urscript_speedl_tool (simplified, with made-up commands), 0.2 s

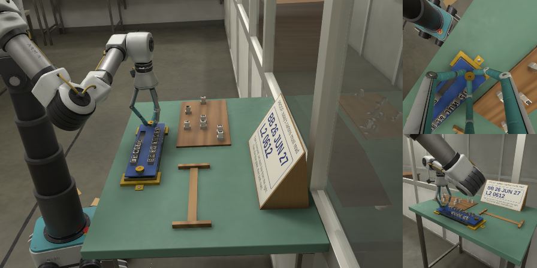R -216 636 1191, 0 100 0, 98 0 18, 20, tips 0 -17 199, 14 7 199, -15 7 199. Base. Camera 680, -3 50 86, 100 5 0

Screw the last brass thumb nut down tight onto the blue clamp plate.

speedl(in_tool([0.001, 0.002, -0.005, -0.04, 0.00, 2.15]), a=5)
rq_move(248)
set_thumb([0.000, 0.000, 0.000])
set_index([0.000, 0.000, 0.000])
set_middle([0.000, 0.000, 0.000])
set_base([0.000, 0.000, 0.00])
